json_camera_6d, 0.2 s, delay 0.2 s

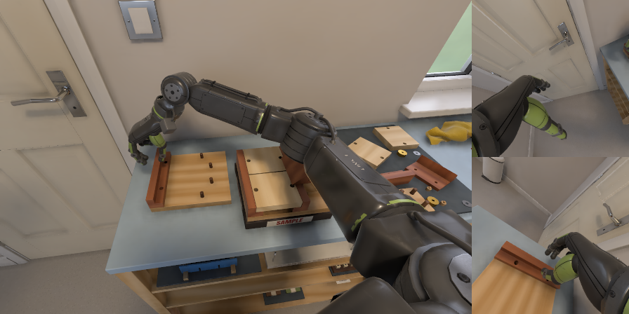R -230 3 591, -3 71 70, -100 5 -9, 28, tips 15 25 125, 24 69 126, 6 68 125, -10 40 66, -21 39 60. L -499 19 263, 0 73 69, 45 61 -65, 96, tips 15 12 123, 21 -106 124, 4 -106 125, -13 -107 122, -28 -104 102. Base. Camera 513, 0 -73 -69
{"right": {"position": [-0.230, 0.003, 0.591], "rotation": [0.095, 0.702, -0.706, -0.995, 0.049, -0.085], "gripper": 0.028, "thumb": [0.015, 0.025, 0.125], "index": [0.024, 0.069, 0.126], "middle": [0.006, 0.068, 0.125], "ring": [-0.010, 0.040, 0.066], "little": [-0.021, 0.039, 0.060]}, "left": {"position": [-0.499, 0.019, 0.263], "rotation": [0.893, -0.308, 0.329, 0.450, 0.614, -0.649], "gripper": 0.096, "thumb": [0.015, 0.012, 0.123], "index": [0.021, -0.106, 0.124], "middle": [0.004, -0.106, 0.125], "ring": [-0.013, -0.107, 0.122], "little": [-0.028, -0.104, 0.102]}, "base": [0.000, 0.000, 0.000]}

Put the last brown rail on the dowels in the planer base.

{"right": {"position": [-0.235, 0.005, 0.591], "rotation": [0.095, 0.702, -0.706, -0.995, 0.052, -0.082], "gripper": 0.028, "thumb": [0.015, 0.025, 0.125], "index": [0.024, 0.068, 0.126], "middle": [0.006, 0.068, 0.125], "ring": [-0.010, 0.040, 0.066], "little": [-0.021, 0.039, 0.060]}, "left": {"position": [-0.505, 0.022, 0.264], "rotation": [0.893, -0.311, 0.326, 0.451, 0.612, -0.650], "gripper": 0.096, "thumb": [0.015, 0.012, 0.123], "index": [0.021, -0.106, 0.124], "middle": [0.004, -0.106, 0.125], "ring": [-0.013, -0.107, 0.122], "little": [-0.028, -0.104, 0.102]}, "base": [0.019, 0.079, -0.143]}
